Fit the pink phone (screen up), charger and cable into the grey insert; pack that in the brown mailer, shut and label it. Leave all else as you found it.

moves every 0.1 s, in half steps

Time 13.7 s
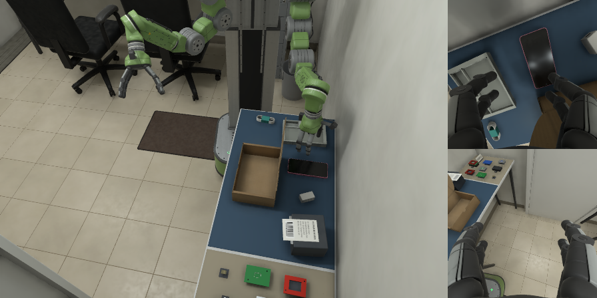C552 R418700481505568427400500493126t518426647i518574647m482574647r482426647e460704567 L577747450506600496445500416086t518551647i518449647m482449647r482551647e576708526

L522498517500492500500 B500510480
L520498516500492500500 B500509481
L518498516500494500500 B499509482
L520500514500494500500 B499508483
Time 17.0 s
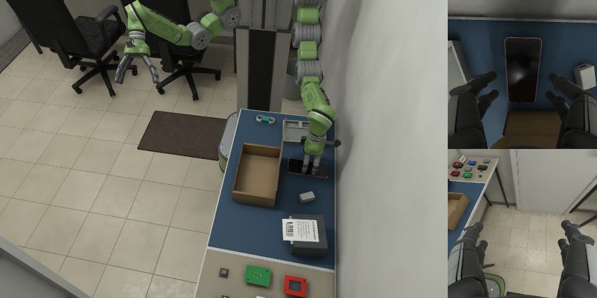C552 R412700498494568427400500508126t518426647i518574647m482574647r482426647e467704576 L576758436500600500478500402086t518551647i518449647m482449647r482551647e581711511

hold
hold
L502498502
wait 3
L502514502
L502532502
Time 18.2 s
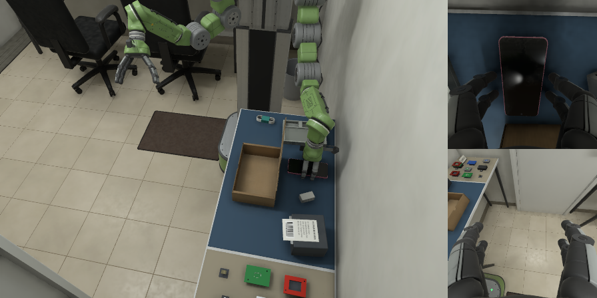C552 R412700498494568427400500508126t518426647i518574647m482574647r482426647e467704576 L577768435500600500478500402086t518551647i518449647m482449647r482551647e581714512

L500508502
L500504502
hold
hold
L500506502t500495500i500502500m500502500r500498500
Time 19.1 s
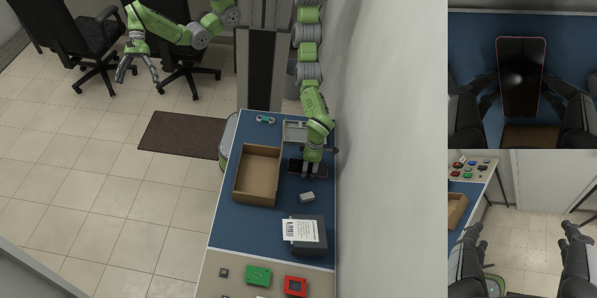C552 R412700498494568427400500508126t518426647i518574647m482574647r482426647e467704576 L577769435500600500478500402071t518540647i518453646m482453647r482546647e581714512

Lt500509500i500512500m500512500r500488500
Lt500497500i500505500m500505500r500495500
Lt500488499i500509500m500509500r500490500
Lt500484498i500515499m500515499r500485499
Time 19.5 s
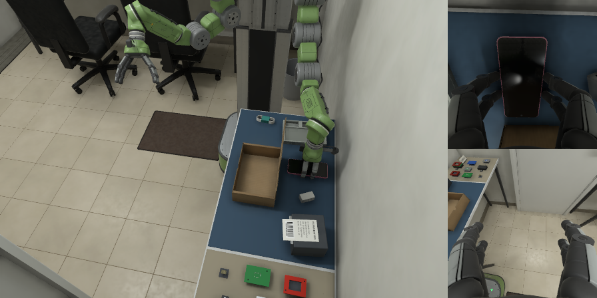C552 R412700498494568427400500508126t518426647i518574647m482574647r482426647e467704576 L577769435500600500478500402069t518541647i518455646m482456647r482543646e581714512

Li500516499m500516499r500484499
L502508504t500488498i500519498m500518498r500484498
L502500504
L501488506i500518498m500518498
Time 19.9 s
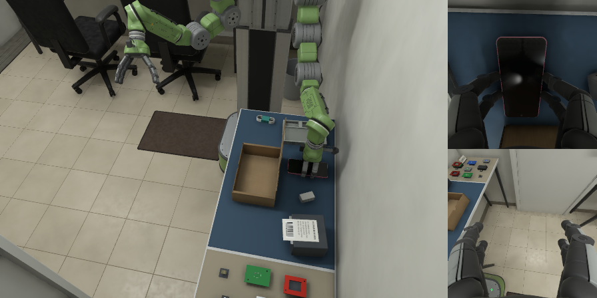C552 R412700498494568427400500508126t518426647i518574647m482574647r482426647e467705576 L577769435500600500478500402068t519540646i518456646m482457646r482541646e581714512

L502468516
L503450528498498500500
L504452550
L504464570500498500500
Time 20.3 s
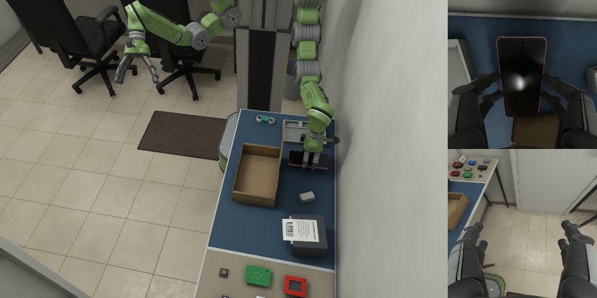C552 R412700498494568427400500508126t518426647i518574647m482574647r482426647e467704576 L577761443500600499479499402068t519540646i518456646m482457646r482541646e581715517

L506480580502496500500
L506490582502496500500
L506496584502496500500
L504496584502496500500
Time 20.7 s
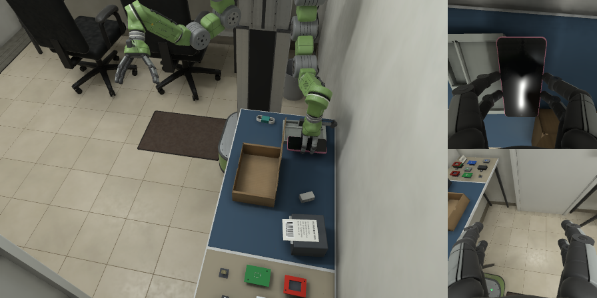C552 R412700498494568427400500508126t518426647i518574647m482574647r482426647e467704576 L578759460500600499482499402068t519540646i518456646m482457646r482541646e582719532

L506496582502496500500
L505496578502496500500
L504496564
L504496546502498500500
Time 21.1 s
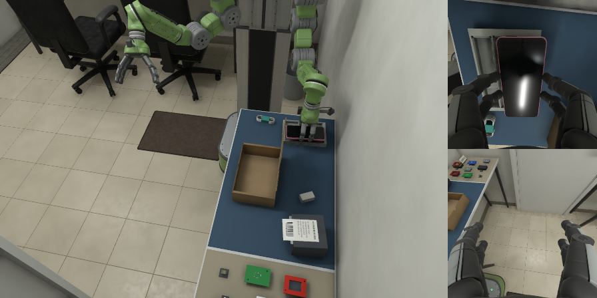C552 R412700498494568427400500508126t518426647i518574647m482574647r482426647e467704576 L579758475500600499484499401068t519540646i518456646m482457646r482541646e583721546

L503498524
Le500472516
L500500502500500500500
hold
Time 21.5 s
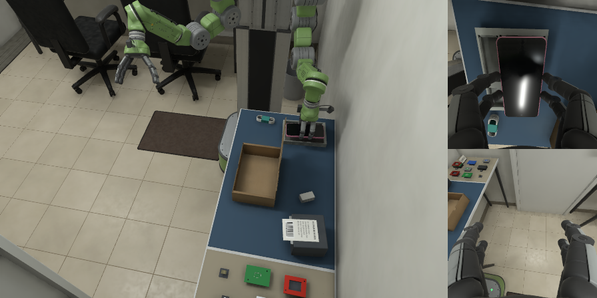C552 R412700497494568427400500508126t518426647i518574647m482574647r482426647e467704576 L579758476500600500485500401068t519540646i518456646m482457646r482541646e583721549

Le499470506
hold
hold
L500510502500502500500
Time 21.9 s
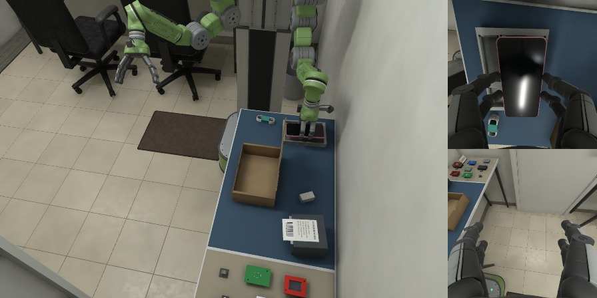C552 R412700498494568427400500508126t518426647i518574647m482574647r482426647e467704576 L579758477500600500484500401068t519540646i518456646m482457646r482541646e583721549

L498522500500504500500e500508502
L496526502500504500500e499506506
L498520502
hold
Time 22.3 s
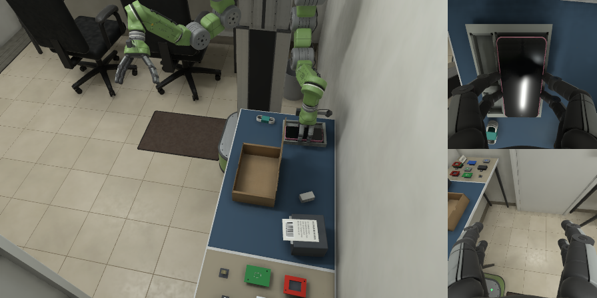C552 R412700498494568427400500508126t518426647i518574647m482574647r482426647e467704576 L579763476500600500482500402068t519540646i518456646m482457646r482541646e583723550

L500502502
hold
Lm500516498
Lt500491499i500513499m500512499r500489499
Lt500497500i500505500m500504500r500496500
Lt500501500i500499500m500499500r500501500
Lt500501500i500499500m500499500r500501500
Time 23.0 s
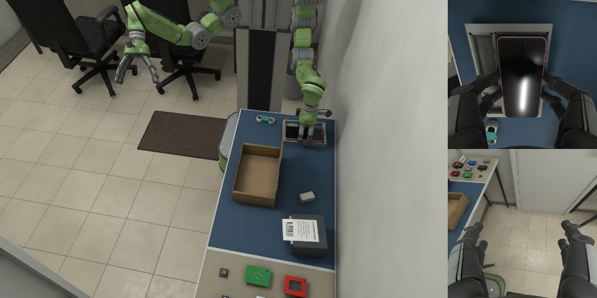C552 R412700498494568427400500508126t518426647i518574647m482574647r482426647e467704576 L579763477500600500482500402070t519541647i518455647m482456646r482542646e583723550

Lt500502500i500498500m500498500r500502500
Lt500503500i500497500m500497500r500503500
Lt500504500i500496500m500495500r500504500
Li500498500m500494500
Li500500499m500494500
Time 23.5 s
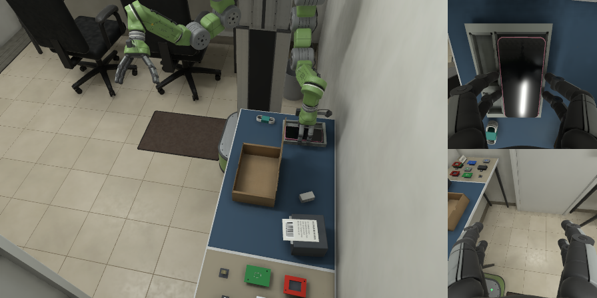C552 R412700498494568427400500508126t518426647i518574647m482574647r482426647e467704576 L579763477500600500482500402077t519545647i518452647m482454646r482546646e583723550

Li500501500m500494500
hold
hold
Lt500496500i500505500m500505500r500496500
hold
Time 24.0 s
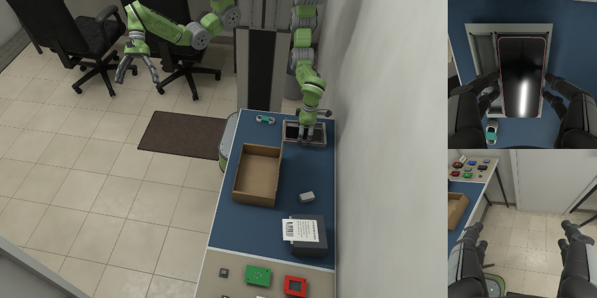C552 R412700498494568427400500508126t518426647i518574647m482574647r482426647e467704576 L579763477500600500482500402073t519544647i518455646m482451646r482545646e583723550

Lt500497500m500506500
Lm500506500
Lt500497500i500505500m500505501r500495500
Lt500494500i500510500m500509501r500490500
hold
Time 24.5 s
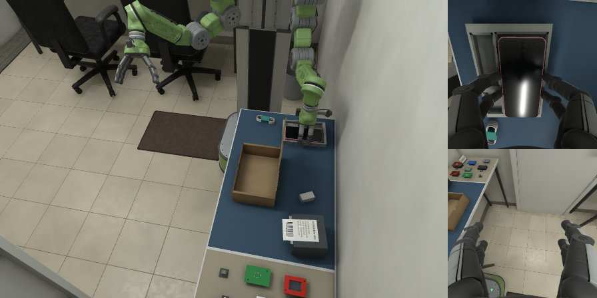C552 R412700498494568427400500508126t518426647i518574647m482574647r482426647e467704576 L579763477500600500482500402066t519540647i518458647m482457647r482541646e583723550

Lt500494499i500510499m500508499r500490499
hold
Lt500497499i500507499m500506499r500493499
Lt500499500i500504500m500503500r500496500
L504504502t500502501i500500501m500500501r500498501
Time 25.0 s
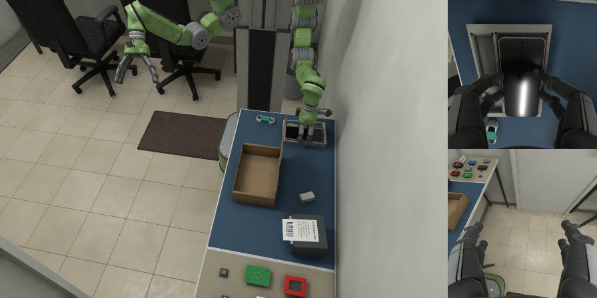C552 R412700498494568427400500508126t518426647i518574647m482574647r482426647e467704576 L579763477500600500482500402059t519537646i518462646m482459646r482539646e583723550

L508502501i500499501m500499501r500499501
L510502501t500502500
L508506501t500502500i500499500m500499500r500500499
hold
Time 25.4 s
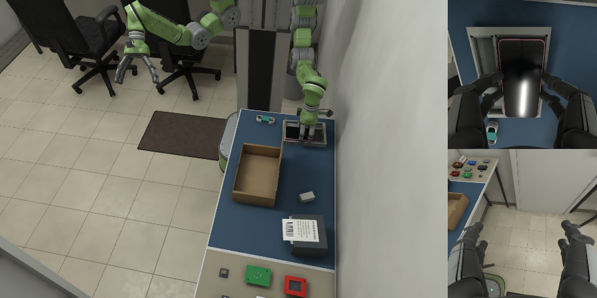C552 R412700498495568427400500508126t518426647i518574647m482574647r482426647e467704576 L580763476500600500482500402063t519539646i518460646m482457647r482540646e583723550

hold
Li500499501r500500501
Lr500500501
hold
L502500502
hold
hold
Lt500499500i500501500m500501500r500498500
L502500502
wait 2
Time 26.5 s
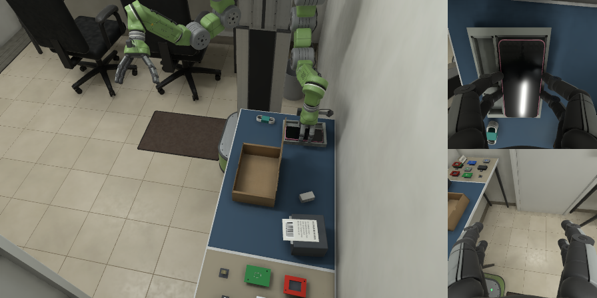C552 R412700498494568427400500508126t518426647i518574647m482574647r482426647e467704576 L580763476500600500482500402063t519539647i518460646m482457647r482541647e583723550

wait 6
Lt500502500i500498500m500499500r500501500
Lt500506500i500494500m500497500r500505500
Lt500509500i500491500m500495500r500508500
Lt500508500i500492500m500495500
hold
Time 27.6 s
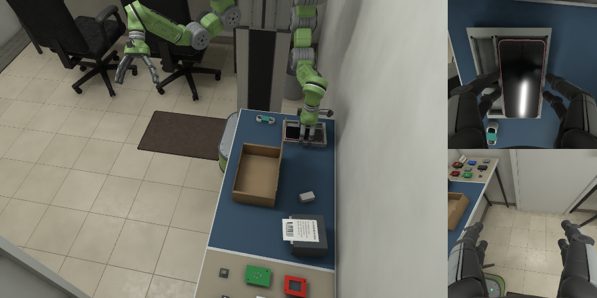C552 R412700498494568427400500508126t518426647i518574647m482574647r482426647e467704576 L580763476500600500482500402078t519547647i518453646m482453647r482547647e583723550

hold
L500498502r500501500
hold
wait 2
L486502504
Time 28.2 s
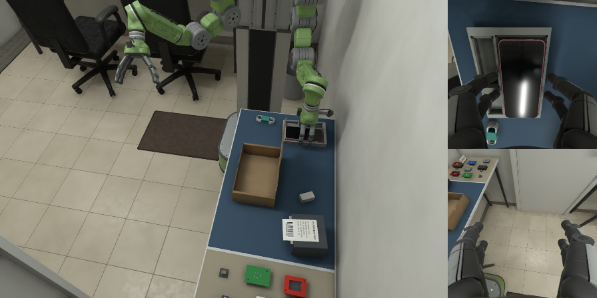C552 R412700498494568427400500508126t518426647i518574647m482574647r482426647e467704576 L580763476500600500482500402082t519549647i518451646m482451647r482548647e583723550

L471504508500498500500
L463502509
L461502511500496502500
L467502508
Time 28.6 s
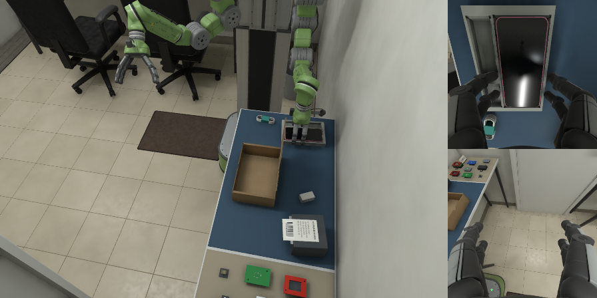C552 R412700498494568427400500508126t518426647i518574647m482574647r482426647e467704576 L572764478500600500484500401082t519549647i518451646m482451647r482548647e582724551

L475506507
L487506506
Li500500501
L498506502
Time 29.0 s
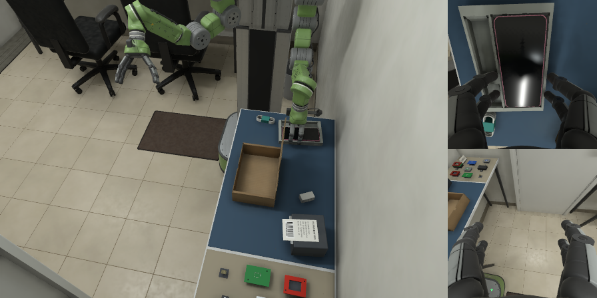C552 R412700498494568427400500508126t518426647i518574647m482574647r482426647e467704576 L570764478500600500484500401082t519549647i518451646m482451647r482549647e581724551

hold
Lt500497500i500505501m500503500r500498500
Lt500491500i500511501m500508500r500500499
Lt500488500i500513501m500512500r500500499
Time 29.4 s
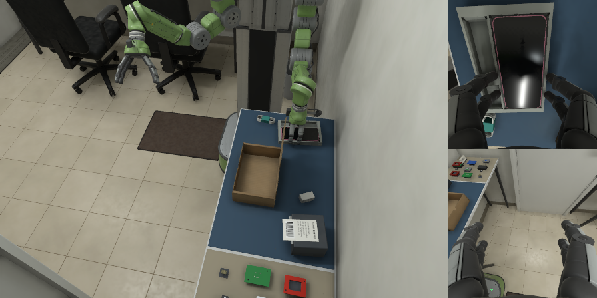C552 R412700498494568427400500508126t518426647i518574647m482574647r482426647e467704576 L569764478500600500484500401078t519546647i518452647m482454647r482549646e581724551

Lt500501500i500503500m500502500r500497500
Lt500497500i500508500m500507500r500491501
Lt500494499i500511499m500510499r500487500
Lt500494500i500510500m500509500r500490500
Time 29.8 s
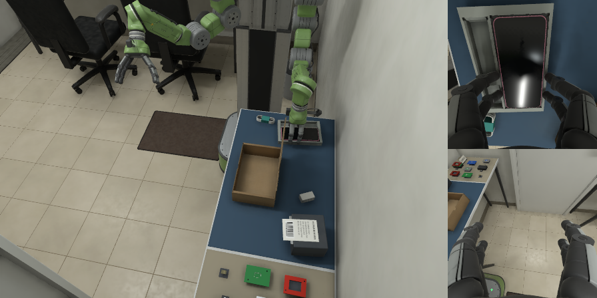C552 R412700498494568427400500508126t518426647i518574647m482574647r482426647e467704576 L569764478500600500484500401072t519543646i518455646m482458646r482544646e581724551

Lt500492499i500513499m500511499r500488499
hold
Li500512499m500511499r500488499
Lt500497500i500510499m500509499r500489499
Lt500496500i500512499m500511499r500488499
Lt500495500i500513499m500512499r500486499
Lt500498500i500508500m500507500r500491500
Lt500497500i500510500m500509500r500489500
hold
L504502502t500499500i500507500m500506500r500492500
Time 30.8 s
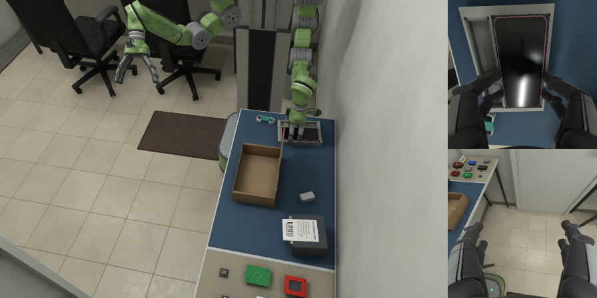C552 R412700498494568427400500508126t518426647i518574647m482574647r482426647e467704576 L569764478500600500485500401067t519540646i518457646m482459647r482544647e581724551

L506500501t500502500i500502500m500501500r500497500
L506498501t500505500i500498500m500496500r500501500
L504498502t500505500i500497500m500495500
Li500497500
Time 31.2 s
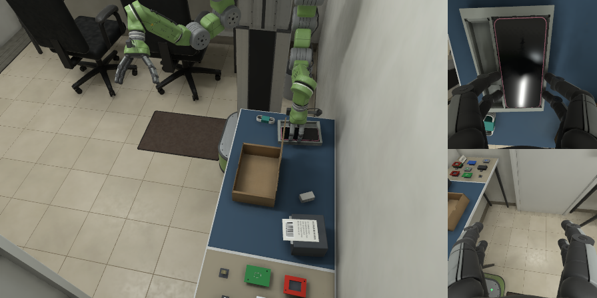C552 R412700498494568427400500508126t518426647i518574647m482574647r482426647e467704576 L569764478500600500485500401073t519545646i518455646m482456647r482545647e581724551

L502498502m500498500
hold
hold
L502478500i500501500
L503458494500504498500
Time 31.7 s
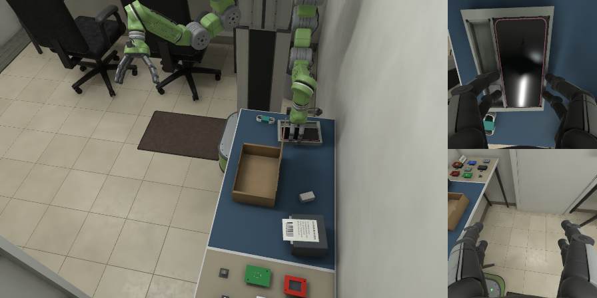C552 R412700498494568427400500508126t518426647i518574647m482574647r482426647e467704576 L569762478500600500485500401075t519545646i518454646m482455647r482545647e581723551

L511456471496516497500
L516466446493530493500
L521474427491538489500
L521482423489542489500
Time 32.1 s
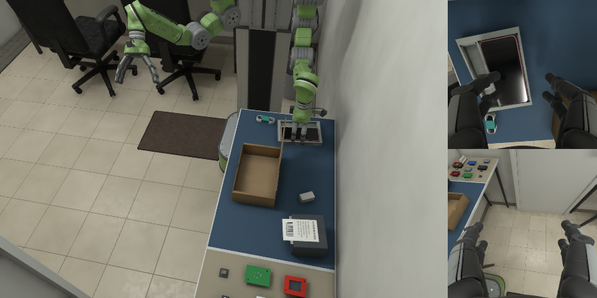C552 R412700498494568427400500508126t518426647i518574647m482574647r482426647e467704576 L572754468504600496466497406074t519545646i518455646m482455647r482545647e580718542

L521486421489542489500
L518490419489542489500
L512492414489542489500
L505494411487540490500
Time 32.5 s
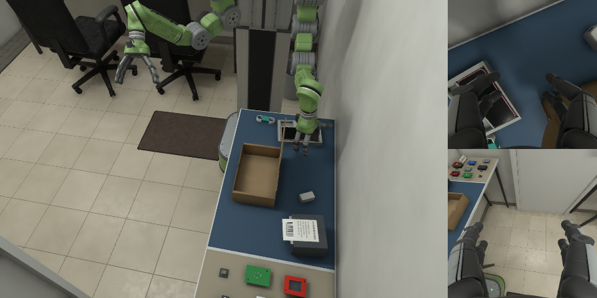C552 R412700498494568427400500508126t518426647i518574647m482574647r482426647e467704576 L576752450509599487439495421074t519545646i518455646m482455647r482545647e579715531

L499496407487538490500
Re500502498 L495500406489536489500e491470445
L491502404489536491500
L489502407489536493500
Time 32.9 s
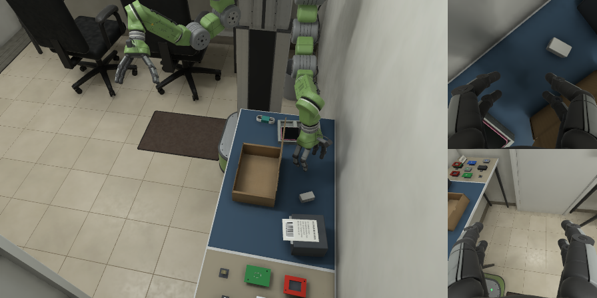C552 R412700497494568427400500508126t518426647i518574647m482574647r482426647e467705576 L575752429512597477419496441074t519545646i518455646m482455647r482545647e577709518

L489502407489534491500
L489502407487534492500
L487502411487532493500
L490502417489530493500
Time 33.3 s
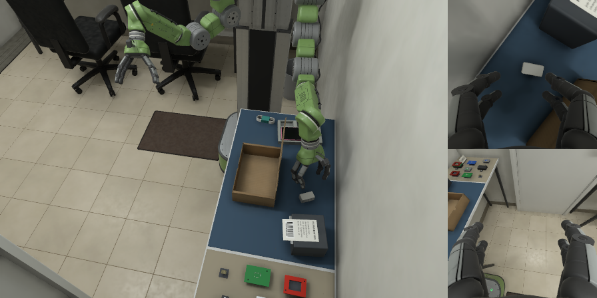C552 R412700498494568427400500508126t518426647i518574647m482574647r482426647e467705576 L572753409511594468407498463074t519545646i518455646m482455647r482545647e576703505

L492500432491526495500
L494500452494518497500
L497500476496510498500
hold
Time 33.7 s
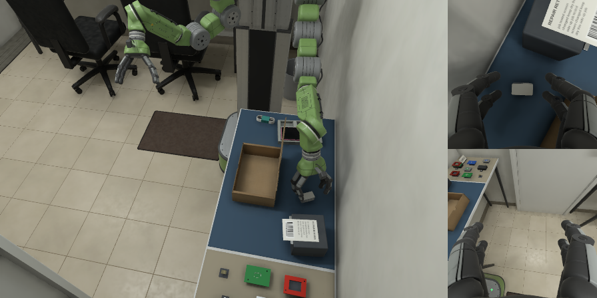C552 R412700497494568427400500508126t518426647i518574647m482574647r482426647e467705576 L571753398509593464403500476074t519545646i518455646m482455647r482545647e575696497

hold
hold
L500514502498500500500
L500530500
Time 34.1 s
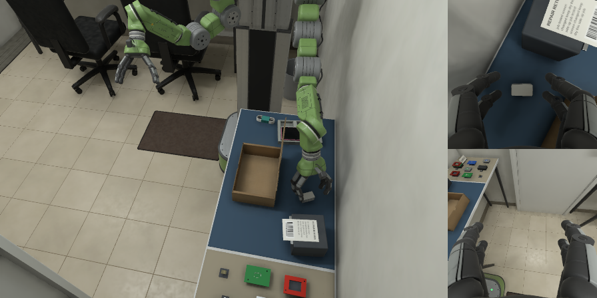C552 R412700498494568427400500508126t518426647i518574647m482574647r482426647e467705576 L571754398509592463403500476074t519545646i518455646m482455647r482545647e575697498

L500538500
L500536500
L500532502
L502526504498500500500
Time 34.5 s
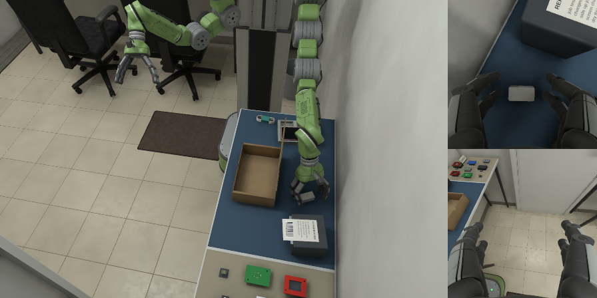C552 R412700497494568427400500508126t518426647i518574647m482574647r482426647e467705576 L571762397509592463403500476074t519545646i518455646m482455647r482545647e575698497

L502514504
hold
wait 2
Lt500497500i500503500m500503500r500497500
Lt500491500i500509500m500508500r500492500
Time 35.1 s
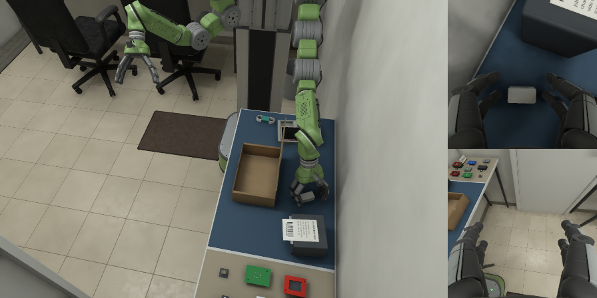C552 R412700498494568427400500508126t518426647i518574647m482574647r482426647e467705576 L571764398509592462403500476073t519545646i518456646m482455647r482545647e575699498

Lt500488500i500512500m500512500r500488500
Lt500493500i500507500m500507500r500493500
Lt500492499i500512498m500512498r500488498
Lt500499500i500502500m500502500r500498500
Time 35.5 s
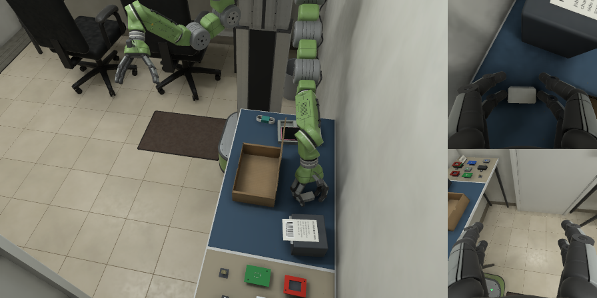C552 R412700498494568427400500508126t518426647i518574647m482574647r482426647e467705576 L571764398509592462403500476051t519534646i518467646m482466646r482534646e575699498

L500498502t500496499i500506499m500506499r500494499
Lt500487498i500518496m500520496r500480496
Lt500478494i500530490m500532490r500468490
Lt500503501i500495501m500500501r500500501
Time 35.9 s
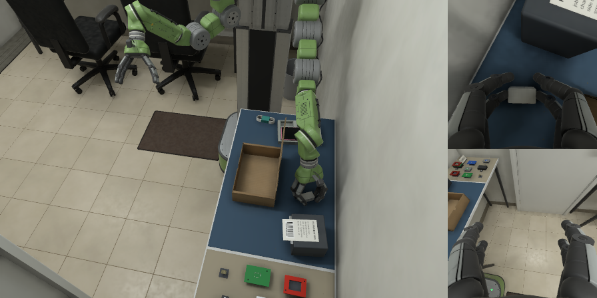C552 R412700498494568427400500508126t518426647i518574647m482574647r482426647e467705576 L571764397509592462403500476020t519520644i518484642m482469646r482531646e575699498

Lt500511503m500500501
Li500480506
Lr500499500
L500496504
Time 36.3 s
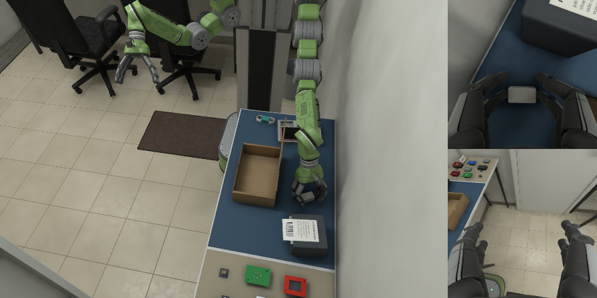C552 R412700498494568427400500508126t518426647i518574647m482574647r482426647e467705576 L571764397509592462403500476045t519531647i518470646m482467647r482533647e575699498

L503476506r500498499
L504456514m500503499
L506444536500502500500r500497499
L508450564500506500500
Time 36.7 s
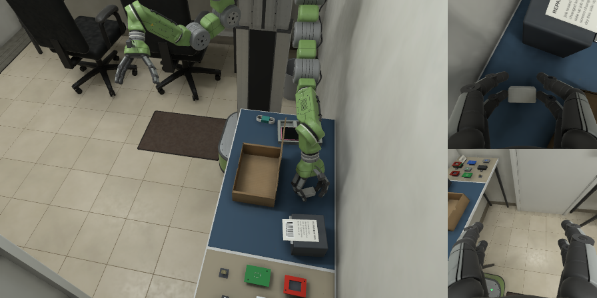C552 R412700497494568427400500508126t518426647i518574647m482574647r482426647e467705576 L571757401509592462403500477046t519531647i518469647m482467647r482533647e576701502

L510468583500508500500
L509488594502510500500m500503500
L510498598502510500500r500496500
L510500600502510500500m500504500
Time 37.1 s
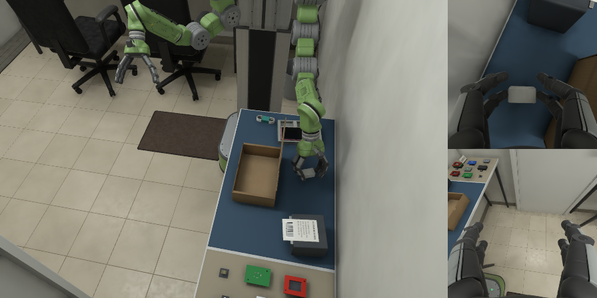C552 R412700498494568427400500508126t518426647i518574647m482574647r482426647e467705576 L573753419506592461401499484046t519531647i518469647m482467647r482533647e578712519

L510500600502510500500m500504499
L510498598502508500500r500496499
L512500599502508500500
L510500600502510500500m500504499r500495499
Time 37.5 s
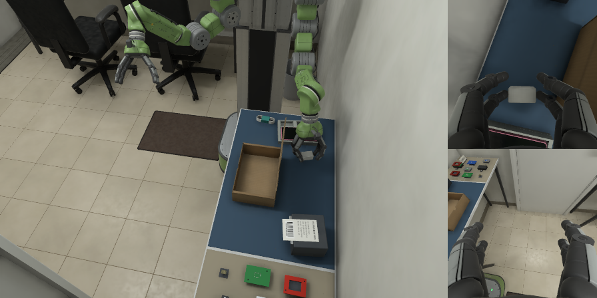C552 R412700498495568427400500508126t518426647i518574647m482574647r482426647e467705576 L575752440503592461400499490046t519531647i518469647m482468647r482532647e581719538

L510500600502510500500m500505499
L506500598502510500500
L500500597502510500500
L490500598502510500500r500495499
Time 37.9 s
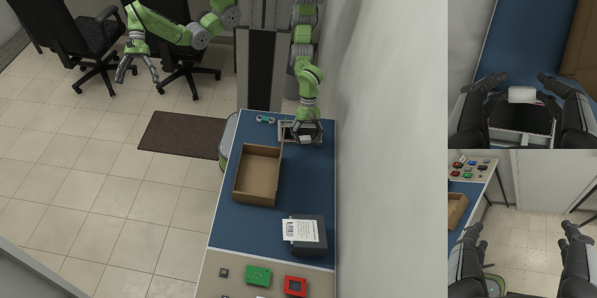C552 R412700498494568427400500508126t518426647i518574647m482574647r482426647e466705576 L576752461501592461400500498046t519531647i518469647m482468647r482532647e583722557

L479500595502510500500
L469502594502510502500m500506499r500494499
L460502589502512502500
L457502582502512500500
